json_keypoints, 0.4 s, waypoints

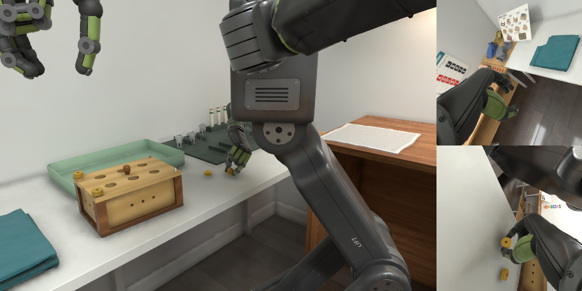R 163 -202 780, 40 45 -80, -74 67 1, 10, tips 15 29 124, 16 63 125, 6 45 63, -10 41 57, -22 42 51. L 207 481 1176, 1 0 -100, -94 -33 -1, 34, tips 15 -22 124, 23 -71 125, 7 -71 125, -10 -41 66, -21 -39 60. Base. Camera -26 768 1192, 22 -92 -31, -97 -22 -3
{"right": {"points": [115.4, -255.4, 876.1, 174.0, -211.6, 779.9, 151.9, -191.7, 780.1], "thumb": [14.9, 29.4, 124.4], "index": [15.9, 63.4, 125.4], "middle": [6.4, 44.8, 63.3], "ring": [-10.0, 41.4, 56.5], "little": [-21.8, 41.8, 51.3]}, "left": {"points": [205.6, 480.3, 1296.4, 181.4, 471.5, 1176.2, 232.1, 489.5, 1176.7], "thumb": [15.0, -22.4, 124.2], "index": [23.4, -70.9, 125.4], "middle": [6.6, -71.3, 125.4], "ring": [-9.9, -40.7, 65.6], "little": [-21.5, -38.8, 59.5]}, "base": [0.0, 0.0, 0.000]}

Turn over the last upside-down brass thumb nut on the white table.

{"right": {"points": [135.4, -232.3, 896.5, 171.1, -207.5, 784.1, 156.3, -194.0, 784.2], "thumb": [16.9, 41.3, 121.4], "index": [17.0, 52.3, 122.2], "middle": [6.4, 45.2, 62.9], "ring": [-10.4, 42.7, 55.8], "little": [-21.3, 41.2, 51.8]}, "left": {"points": [205.2, 480.4, 1296.4, 181.1, 471.6, 1176.2, 231.7, 489.6, 1176.7], "thumb": [14.9, -22.1, 124.2], "ring": [-10.0, -40.7, 65.2], "little": [-21.5, -38.9, 59.6]}, "base": [0.0, -0.1, 0.000]}
